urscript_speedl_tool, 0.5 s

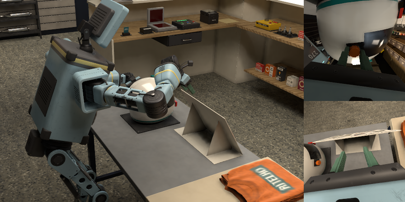R 197 776 1814, 51 80 32, 54 -1 -84, 50. L -72 979 2303, 44 0 -90, 85 -33 42, 30. Base. Camera 1139, 0 42 91, 100 0 0

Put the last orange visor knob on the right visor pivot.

speedl(in_tool([0.000, 0.000, 0.000, 0.00, 0.00, 0.00]), a=5) # right
rq_move(139) # right
speedl(in_tool([-0.002, 0.000, 0.000, -0.01, -0.01, 1.96]), a=5) # left
rq_move(215) # left
set_base([0.000, 0.000, 0.000])
